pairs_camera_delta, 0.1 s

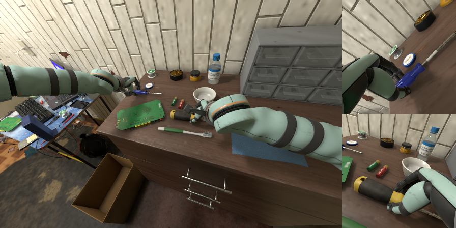R 81 9 456, -39 47 80, 36 -72 60, 25, tips 11 19 105, 17 55 106, 3 57 105. L -165 -112 611, 20 44 87, -23 89 -40, 18, tips 12 -23 104, 17 -54 105, 4 -54 105. Camera 368, -13 -67 -73

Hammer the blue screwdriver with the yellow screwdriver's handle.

R: position x=+0 y=+0 z=+0 grip=+11 thumb thumb_x=+1 thumb_y=-7 thumb_z=+0 index index_x=+0 index_y=+10 index_z=+0 middle middle_x=+0 middle_y=+8 middle_z=+0 | L: position x=+0 y=+0 z=+1 grip=+14 thumb thumb_x=+0 thumb_y=+10 thumb_z=+1 index index_x=+0 index_y=-11 index_z=+0 middle middle_x=+0 middle_y=-9 middle_z=+0
